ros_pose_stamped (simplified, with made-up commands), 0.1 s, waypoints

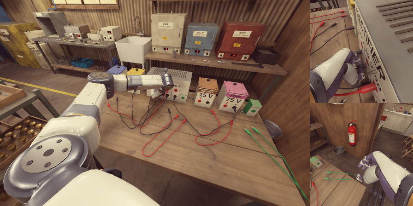R 523 -289 303, 42 28 -86, 55 -84 0, 22, tips 15 29 124, 21 65 126, 4 65 125, -12 66 122, -28 68 109. L 654 434 37, 55 -3 -83, 39 -87 29, 0, tips 14 -37 105, 18 -57 109, 6 -45 63, -11 -43 56, -22 -42 51. Base. Head 39 41. Camera 113 52 544, 59 47 -66, 62 -78 0
right_pose: {position: {x: 0.5232, y: -0.2894, z: 0.3034}, orientation: {x: -0.924, y: -0.276, z: -0.252, w: 0.077}}
right_gripper: {position: 0.0216}
right_thumb: {thumb_x: 0.0151, thumb_y: 0.0287, thumb_z: 0.1244}
right_index: {index_x: 0.0210, index_y: 0.0652, index_z: 0.1257}
right_middle: {middle_x: 0.0041, middle_y: 0.0653, middle_z: 0.1250}
right_ring: {ring_x: -0.0124, ring_y: 0.0662, ring_z: 0.1218}
right_little: {little_x: -0.0275, little_y: 0.0678, little_z: 0.1092}
left_pose: {position: {x: 0.6537, y: 0.4343, z: 0.0370}, orientation: {x: 0.928, y: 0.236, z: 0.275, w: 0.084}}
left_gripper: {position: 0.0000}
left_thumb: {thumb_x: 0.0143, thumb_y: -0.0367, thumb_z: 0.1053}
left_index: {index_x: 0.0182, index_y: -0.0575, index_z: 0.1091}
left_middle: {middle_x: 0.0062, middle_y: -0.0451, middle_z: 0.0632}
left_ring: {ring_x: -0.0105, ring_y: -0.0432, ring_z: 0.0560}
left_little: {little_x: -0.0221, little_y: -0.0419, little_z: 0.0507}
base: {forward: 0.0000, left: 0.0000, turn_left: 0.000}
head: {pan: 0.674, tilt: 0.720}

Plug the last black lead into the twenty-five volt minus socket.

right_pose: {position: {x: 0.5259, y: -0.2892, z: 0.3018}, orientation: {x: -0.924, y: -0.279, z: -0.250, w: 0.073}}
right_gripper: {position: 0.0214}
right_thumb: {thumb_x: 0.0150, thumb_y: 0.0284, thumb_z: 0.1244}
right_index: {index_x: 0.0210, index_y: 0.0651, index_z: 0.1260}
right_middle: {middle_x: 0.0041, middle_y: 0.0648, middle_z: 0.1255}
right_ring: {ring_x: -0.0125, ring_y: 0.0664, ring_z: 0.1218}
right_little: {little_x: -0.0274, little_y: 0.0677, little_z: 0.1092}
left_pose: {position: {x: 0.6499, y: 0.4333, z: 0.0369}, orientation: {x: 0.929, y: 0.233, z: 0.275, w: 0.090}}
left_gripper: {position: 0.0004}
left_thumb: {thumb_x: 0.0141, thumb_y: -0.0344, thumb_z: 0.1051}
left_index: {index_x: 0.0183, index_y: -0.0594, index_z: 0.1091}
left_middle: {middle_x: 0.0062, middle_y: -0.0444, middle_z: 0.0624}
left_ring: {ring_x: -0.0107, ring_y: -0.0435, ring_z: 0.0559}
left_little: {little_x: -0.0216, little_y: -0.0418, little_z: 0.0512}
base: {forward: 0.0001, left: -0.0004, turn_left: 0.001}
head: {pan: 0.678, tilt: 0.727}
